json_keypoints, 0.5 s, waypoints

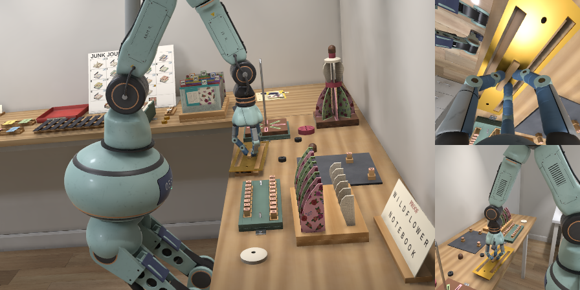R 310 60 37, 0 0 -100, 100 -1 0, 16, tips 0 -13 147, 14 10 147, -14 10 147. Base. Camera 525 -1549 604, -18 93 -31, 98 16 -11
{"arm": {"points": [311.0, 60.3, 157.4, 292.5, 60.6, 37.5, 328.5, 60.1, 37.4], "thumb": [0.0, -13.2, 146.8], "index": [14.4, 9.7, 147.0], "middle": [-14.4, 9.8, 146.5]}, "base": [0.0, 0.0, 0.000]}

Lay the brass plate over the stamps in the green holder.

{"arm": {"points": [312.7, 49.8, 187.9, 301.7, 49.9, 67.9, 322.7, 49.6, 67.8], "thumb": [0.0, -0.1, 139.6], "index": [9.8, 0.3, 144.0], "middle": [-9.3, 0.4, 142.9]}, "base": [0.0, -0.1, 0.000]}
